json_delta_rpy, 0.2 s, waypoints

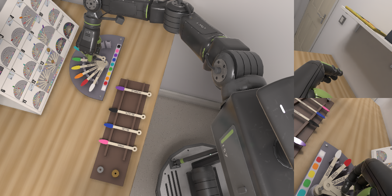R 416 -541 57, -1 0 -100, 55 84 0, 0, tips 18 35 106, 19 56 108, 6 45 63, -10 43 56, -22 42 51. L 491 130 412, 70 -62 -35, -65 -76 3, 96, tips 15 12 123, 21 -106 124, 4 -106 125, -13 -107 122, -28 -104 102. Base. Camera 309 59 1035, -6 -37 -93, -98 18 -1

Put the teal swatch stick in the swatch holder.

{"right": {"position": {"x": -1.8, "y": 0.1, "z": -3.3}, "rotation": {"roll": 0.1, "pitch": 0.4, "yaw": 0.4}, "thumb": {"thumb_x": 0.8, "thumb_y": 7.9, "thumb_z": -4.2}, "index": {"index_x": 1.3, "index_y": -6.9, "index_z": -3.7}, "middle": {"middle_x": 0.0, "middle_y": -0.2, "middle_z": 0.2}, "ring": {"ring_x": 0.0, "ring_y": -0.5, "ring_z": 0.2}, "little": {"little_x": 0.5, "little_y": -0.5, "little_z": 0.4}}, "left": {"position": {"x": 0.2, "y": 0.0, "z": -0.1}}}
